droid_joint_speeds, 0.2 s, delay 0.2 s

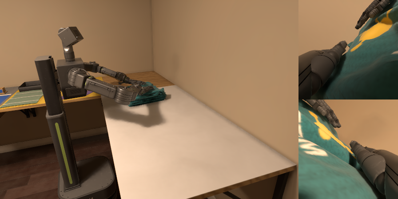R joints 68 44 -90 106 15 -28 63, 573 -43 56, 37 30 -88, 69 55 48, 25, tips 46 87 62, 23 121 81, 4 129 85, -15 122 81, -33 103 72. L joints 67 58 -89 108 23 -17 55, 569 143 56, 38 -29 -88, -70 53 -48, 24, tips 47 -87 62, 22 -118 85, 4 -129 85, -15 -122 82, -33 -103 72. Torso joints 675. Base. Camera 48 -1414 601, 35 86 -37, 92 -39 -5

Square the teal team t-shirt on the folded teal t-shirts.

[0.01, -0.01, 0.00, -0.03, 0.02, 0.01, -0.01, 0.69, 0.000, 0.000, 0.000, 0.000, 0.000, 0.000, 0.000, 0.000, 0.000, 0.000, 0.000, 0.000, 0.000, 0.000, 0.000, 0.02, -0.01, -0.02, -0.03, 0.02, 0.02, -0.01, 0.71, 0.000, 0.000, 0.000, 0.000, 0.000, 0.000, 0.000, 0.000, 0.000, 0.000, 0.000, 0.000, 0.000, 0.000, 0.000, 0.000, 0.000, 0.000, 0.00]
